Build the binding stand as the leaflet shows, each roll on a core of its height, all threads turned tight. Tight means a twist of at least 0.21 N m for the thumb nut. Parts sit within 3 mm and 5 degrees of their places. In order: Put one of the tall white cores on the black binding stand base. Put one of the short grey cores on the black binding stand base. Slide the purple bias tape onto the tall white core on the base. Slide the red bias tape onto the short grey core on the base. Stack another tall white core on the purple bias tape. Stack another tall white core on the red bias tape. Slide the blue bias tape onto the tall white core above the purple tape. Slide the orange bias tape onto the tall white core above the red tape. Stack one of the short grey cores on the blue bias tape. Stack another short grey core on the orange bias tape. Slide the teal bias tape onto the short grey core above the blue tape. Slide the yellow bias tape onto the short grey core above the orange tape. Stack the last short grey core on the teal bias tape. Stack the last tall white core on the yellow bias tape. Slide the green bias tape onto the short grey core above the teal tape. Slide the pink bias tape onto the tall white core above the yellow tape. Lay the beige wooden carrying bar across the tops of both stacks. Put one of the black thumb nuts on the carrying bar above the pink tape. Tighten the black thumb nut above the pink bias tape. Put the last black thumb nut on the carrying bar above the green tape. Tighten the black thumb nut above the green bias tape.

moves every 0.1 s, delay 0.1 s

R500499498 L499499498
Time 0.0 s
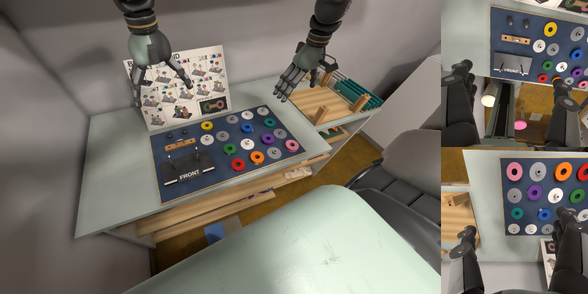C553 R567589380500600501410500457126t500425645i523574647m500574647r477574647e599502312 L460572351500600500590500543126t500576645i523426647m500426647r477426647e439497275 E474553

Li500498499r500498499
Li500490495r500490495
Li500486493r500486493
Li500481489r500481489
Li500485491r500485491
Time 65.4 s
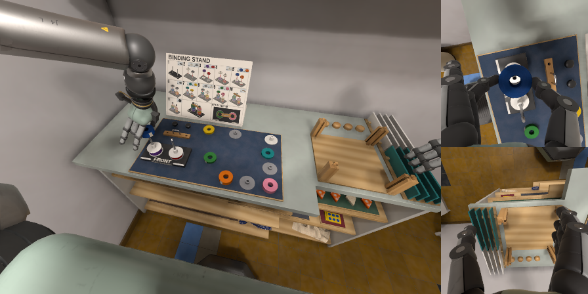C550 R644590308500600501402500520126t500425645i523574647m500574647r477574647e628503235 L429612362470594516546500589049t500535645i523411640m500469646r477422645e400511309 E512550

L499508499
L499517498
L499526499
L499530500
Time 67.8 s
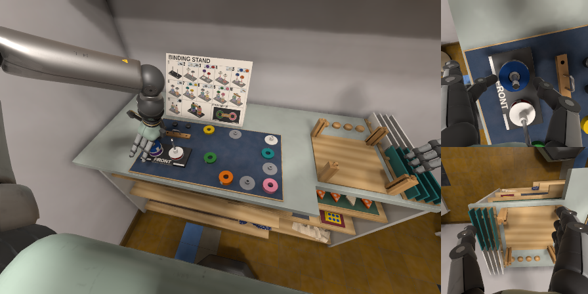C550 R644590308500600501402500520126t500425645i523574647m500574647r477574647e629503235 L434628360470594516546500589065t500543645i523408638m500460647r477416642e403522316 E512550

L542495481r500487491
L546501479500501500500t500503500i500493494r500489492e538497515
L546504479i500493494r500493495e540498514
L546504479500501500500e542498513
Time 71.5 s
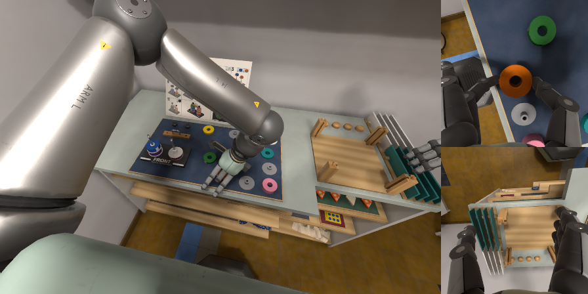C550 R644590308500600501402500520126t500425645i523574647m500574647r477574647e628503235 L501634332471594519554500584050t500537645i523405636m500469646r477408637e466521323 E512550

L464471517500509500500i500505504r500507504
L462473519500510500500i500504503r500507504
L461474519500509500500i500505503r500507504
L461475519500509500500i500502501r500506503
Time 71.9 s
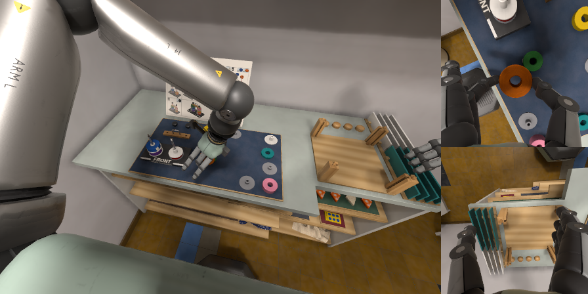C550 R644590308500600501402500520126t500425645i523574647m500574647r477574647e628503235 L486621340475594523565499576050t500537645i523411640m500469646r477415642e448510321 E512550

L460477519500509501500e457485488
L458482520500509501500i500502501r500504502e458490487
L458489520500509500500e457497488
L459494520500509500500i500504502r500503501e459502489
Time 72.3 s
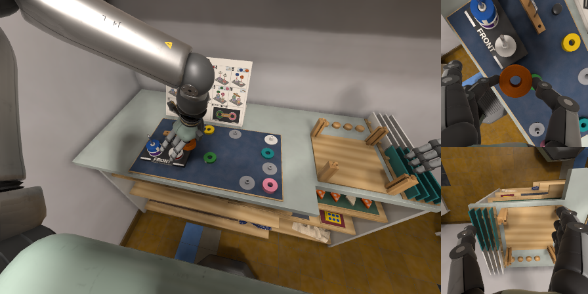C550 R644590308500600501402500520126t500425645i523574647m500574647r477574647e628503236 L468613349478594526575500566050t500537645i523414641m500469646r477420644e427503315 E512550

L462497518500508500500
L472498513500506500500e472510495
L482499508500504500500i500503501e479513500
L491500503e490510502
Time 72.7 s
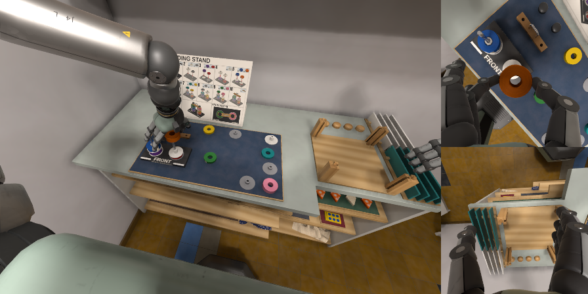C550 R645590308500600501402500520126t500425645i523574647m500574647r477574647e629503235 L454611356481594528582500557050t500537645i523417643m500469646r477423645e411505311 E512550

L497500501501500501500i500503501
Li500503501
hold
L499500498
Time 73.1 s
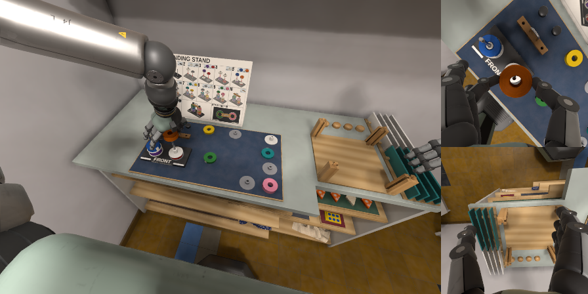C550 R644590308500600501402500520126t500425645i523574647m500574647r477574647e628503235 L453612357480594528582500557050t500537645i523421645m500469646r477423645e408508311 E512550

L498508498
L498518498
L498528499
L499533499e500528516
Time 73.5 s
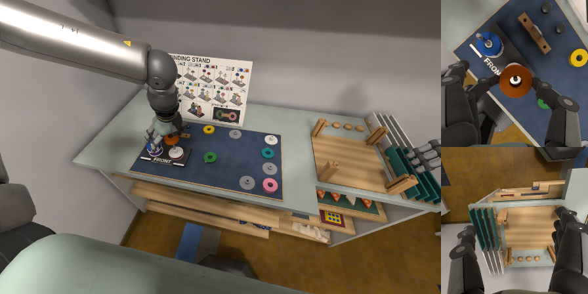C550 R644590308500600501402500520126t500425645i523574647m500574647r477574647e629503236 L453617357480594528582500557050t500537645i523422645m500469646r477423645e408510313 E512550

L499529499e498527514
L499523499
L499517499
L499515499e499515506
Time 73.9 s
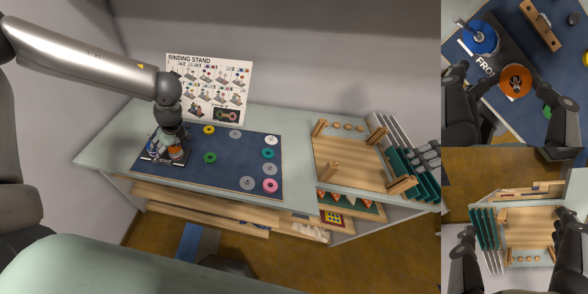C550 R644590308500600501402500520126t500425645i523574647m500574647r477574647e629503235 L453630356480594528582500557050t500537645i523422645m500469646r477423645e409519318 E512550

L500513499e497518506
L499510499e497513504
L499505499e498506502
hold
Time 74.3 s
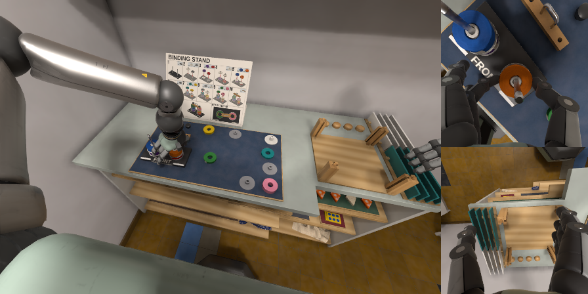C550 R644590308500600501402500520126t500425645i523574647m500574647r477574647e629503235 L452635356480594528582500557050t500537645i523422645m500469646r477423645e408525320 E512550

L500500499
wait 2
L499499499t500493499m500509498
Lt500499500m500501500
L499499500t500501500m500499500
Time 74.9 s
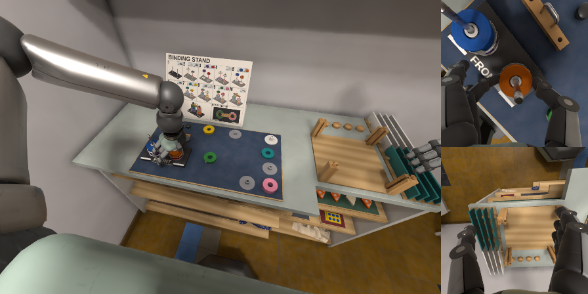C550 R644590308500600501402500520126t500425645i523574647m500574647r477574647e628503235 L453635356480594528582500557050t500537645i523422645m500469646r477423645e408526320 E512550

hold
Lt500501500
L500498499t500501500m500499500
L500491499t500505500m500496500
L499483499t500509500i500489494m500489500r500488494
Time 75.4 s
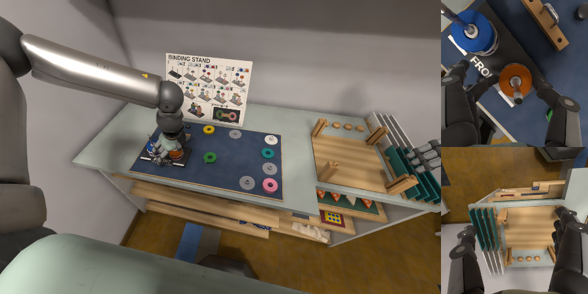C550 R644590308500600501402500520126t500425645i523574647m500574647r477574647e628503235 L453635357480594528582500557054t500538645i523422645m500467647r477423645e408526320 E512550

L499482499t500507500i500486492m500491500r500486493
L499485498t500503500i500483490m500495500r500486492
L499491499i500486491r500487491
Lt500499500i500490492r500488491
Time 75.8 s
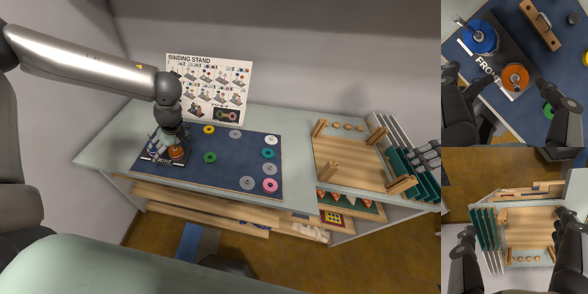C550 R644590308500600501402500520126t500425645i523574647m500574647r477574647e629503235 L453628357480594529582500557069t500545645i523409638m500458647r477410639e407522318 E512550

Li500494495
hold
L499498499t500499500m500502500r500498498
L499488499t500495500i500499499m500505500
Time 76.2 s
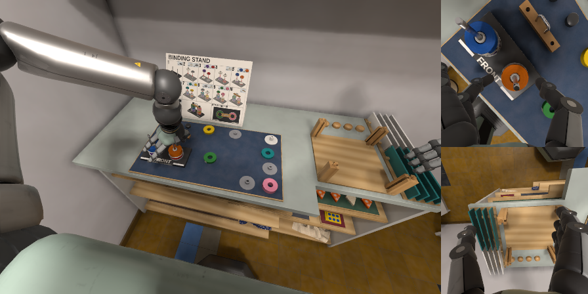C550 R644590308500600501402500520126t500425645i523574647m500574647r477574647e628503235 L453627357480594528582500557069t500544645i523398630m500458647r477398630e406522318 E512550

L500477500t500492500m500509500
L506469503t500489500m500511500
L514467506t500489500m500505500
L529476513t500495500m500505500e531478503
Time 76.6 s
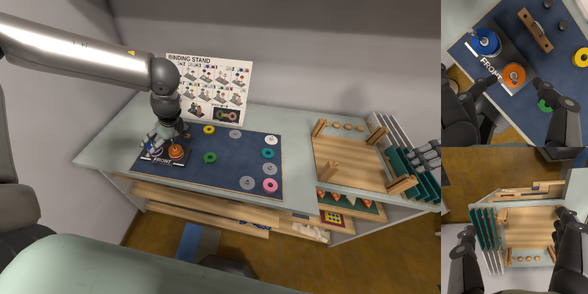C550 R644590308500600501402500520126t500425645i523574647m500574647r477574647e629503235 L455617358480594529582500557051t500536645i523398629m500467647r477397629e408516316 E512550

L540486521500499500500t500495500m500504500e549480509
L547495524i500501501m500506499r500501501e554492513
L548502524500499500500t500499500i500500501m500501500r500500501e552504515
L545509523t500498500m500503500e551511514
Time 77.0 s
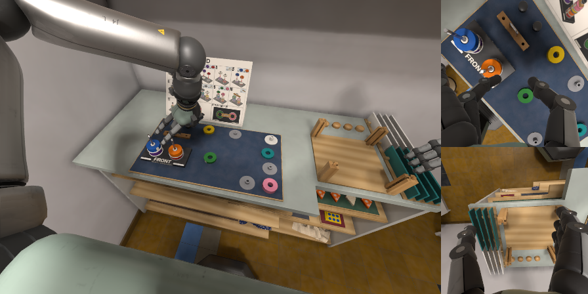C550 R644590308500600501402500520126t500425645i523574647m500574647r477574647e628503235 L473612367480594528582500558041t500531645i523398629m500472646r477397629e429512321 E512550

L544515523500499499500t500499500m500500501
L542519522
L542521521501499499500i500498498m500499500r500499499
L542523521501499500500
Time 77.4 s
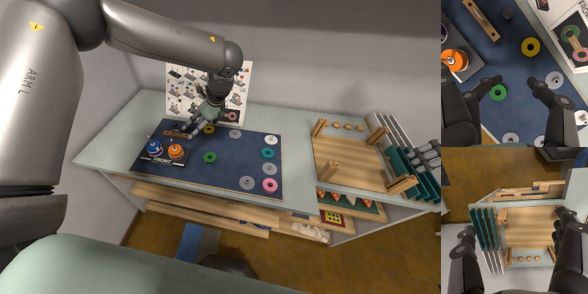C550 R644590308500600501402500520126t500425645i523574647m500574647r477574647e628503235 L493619377480594527581501559040t500530645i523399631m500472647r477399630e451520325 E512550

L542523521501499500500
L540522521501499500500
L536520519
L527514513501499499500
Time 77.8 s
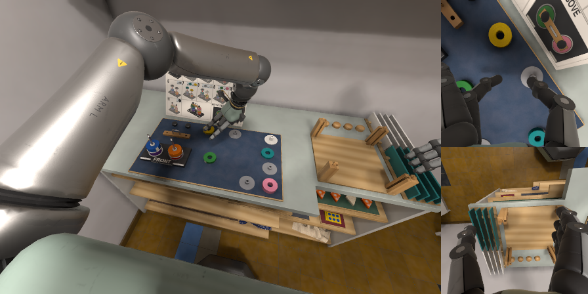C550 R644590308500600501402500520126t500425645i523574647m500574647r477574647e628503235 L509628386479594526580501560040t500530645i523399631m500472647r477399630e469531325 E512550

L517509508
L506504504
L500500501
hold
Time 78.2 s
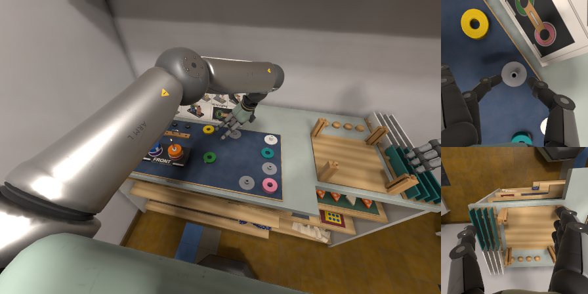C550 R644590308500600501402500520126t500425645i523574647m500574647r477574647e628503235 L518633390479594527579500561040t500530645i523399631m500472647r477399630e481540322 E512550

hold
L498505499t500498500i500498498m500502500
L498511498t500495500m500505500
L498516498t500495500m500505500
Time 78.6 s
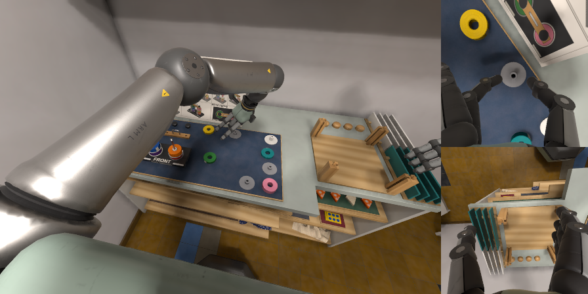C550 R644590308500600501402500520126t500425645i523574647m500574647r477574647e628503235 L518634391479594527579500561040t500530645i523399631m500472647r477399630e481541322 E512550

L498517499t500495500i500498498m500505500
L498514499t500495500m500505500e504518500
L499510499t500495500m500505500e504517499
L498506498t500495500m500505500e502511500
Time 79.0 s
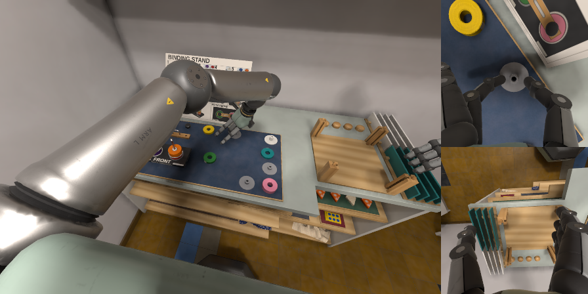C550 R644590308500600501402500520126t500425645i523574647m500574647r477574647e628503235 L518641390479594527579500561028t500524645i523400631m500478647r477399630e482547323 E512550

L498503498t500495500m500505500
L498500499t500495500m500505500
Lt500495500m500505500
L499500498t500495500m500505500
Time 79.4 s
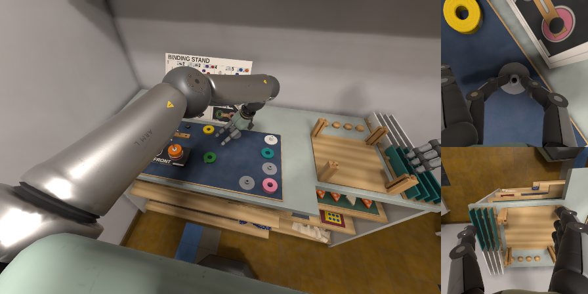C550 R644590308500600501402500520126t500425645i523574647m500574647r477574647e628503235 L517643390479594527579500561015t500518645i523400631m500485647r477399630e482549323 E512550

Lt500498499m500505498r500499499
Lt500494497i500500499m500511495r500501501
L498498499t500490496i500503503m500516493r500504504
L496489498t500490496i500506505m500516493r500507506
L492478496t500489496i500506504m500516493r500507506
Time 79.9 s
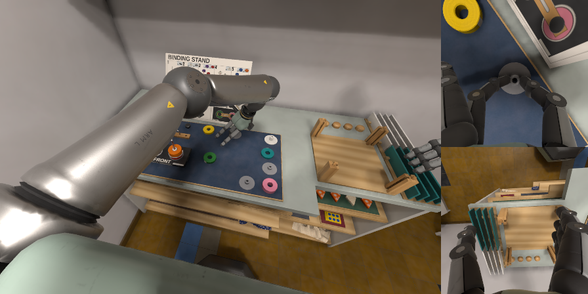C550 R644590308500600501402500520126t500425645i523574647m500574647r477574647e628503235 L517643390479594527579500561013t500517645i523402634m500486646r477401632e482549323 E512550

L478471493500498500500i500506504r500506505
L465470488500496500500i500505503r500505504e463467510
L456473485500494500500i500507504e456467508
L452477484500493500500
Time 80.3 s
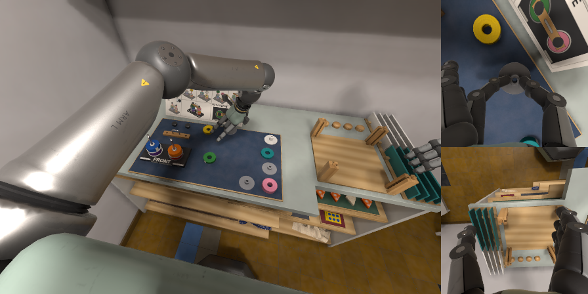C550 R644590308500600501402500520126t500425645i523574647m500574647r477574647e628503235 L507631387478594527577499564012t500516645i523410639m500486646r477409639e464533327 E512550

L452479484499493500500i500507504r500501501
L453480484499493500500i500506503e459478499
L452480484499492500500e463474494
L451480484500492500500i500504502e464472490
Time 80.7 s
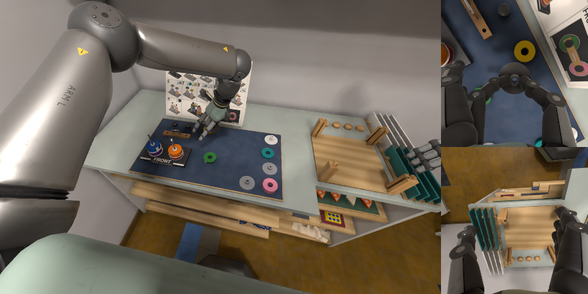C550 R644590308500600501402500520126t500425645i523574647m500574647r477574647e628503235 L489623381476594525570499571012t500516645i523417643m500486646r477411640e449525327 E512550

L451481484500493500500
L451481484499493500500
L450485484499493500500
L449490484499493501500
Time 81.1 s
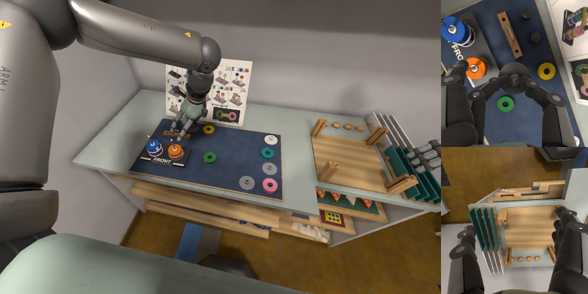C550 R644590308500600501402500520126t500425645i523574647m500574647r477574647e628503235 L468615374474594522562499578012t500516645i523421645m500486646r477411640e430515323 E512550

L448494483499493501500
L450497483500493500500e462498485
L451499484500493500500
L455499486500493500500
